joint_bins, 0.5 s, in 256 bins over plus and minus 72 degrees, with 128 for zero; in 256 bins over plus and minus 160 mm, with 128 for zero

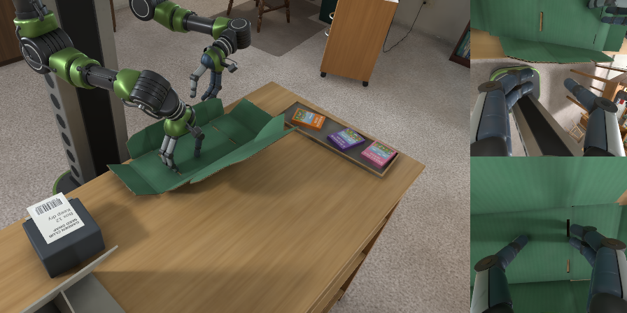R joints -12 5 94 35 -80 99, 538 -72 21, 21 -4 -98, -3 -100 3, 65, tips 0 -42 145, 12 41 146, -12 41 147. L joints 17 -12 107 76 -104 83, 390 123 66, 11 -57 -81, -5 -82 57, 48, tips 0 33 145, 12 -32 147, -12 -32 146. Torso joints 692. Base. Camera 1101 -571 746, -45 57 -68, 73 68 9

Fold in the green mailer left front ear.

128 128 128 128 128 128 143 128 128 128 128 128 128 128 129 128 119 145 115 129 134 133 133 128 131 128 128 124 128 128 124 128 128 128 128 128
